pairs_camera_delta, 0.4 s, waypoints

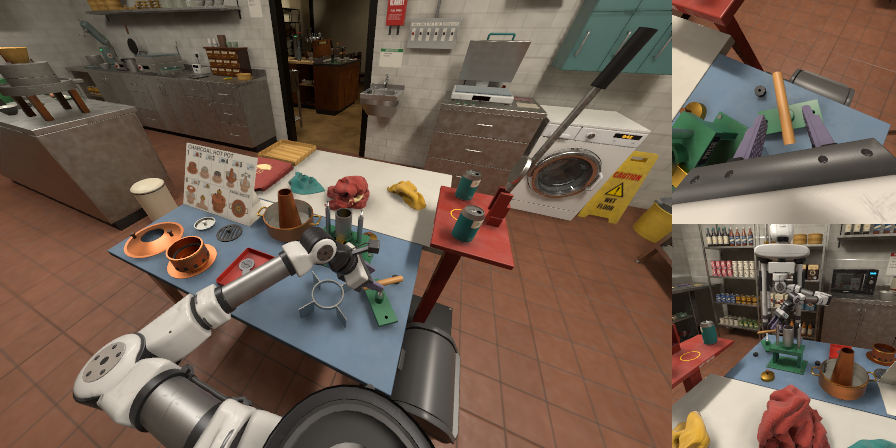R 105 149 614, 64 46 61, 24 63 -73, 50. Base. Head 7 41. Camera 672, 0 -76 -66

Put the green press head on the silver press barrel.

position x=+33 y=+23 z=+33 grip=-16 | base forward=+0 left=+0 turn_left=+0.0
